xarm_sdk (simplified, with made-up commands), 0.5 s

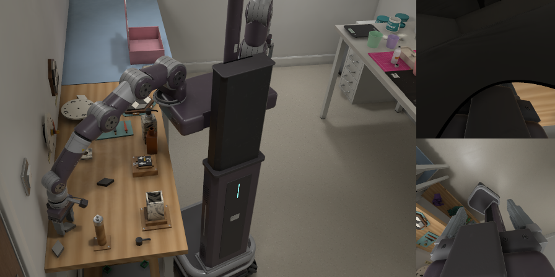R 244 -364 277, 0 0 -100, -68 -73 0, 94. L -102 692 21, 0 -1 -100, 70 -72 1, 56. Base. Camera -1233 800 1336, 65 -40 -64, -49 -87 5
right.set_servo_cartesian([244.1, -363.7, 277.0, 179.9, 0.0, -42.8])
right.set_gripper_position(850)
left.set_servo_cartesian([-102.2, 691.5, 21.1, 179.6, 0.4, 44.2])
left.set_gripper_position(504)
base.move(0.0, 0.0, 0.0)

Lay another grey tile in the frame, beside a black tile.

right.set_servo_cartesian([244.1, -363.6, 277.0, 179.8, 0.0, -42.8])
left.set_servo_cartesian([-102.4, 691.0, 23.7, 179.5, 0.4, 44.7])
left.set_gripper_position(242)
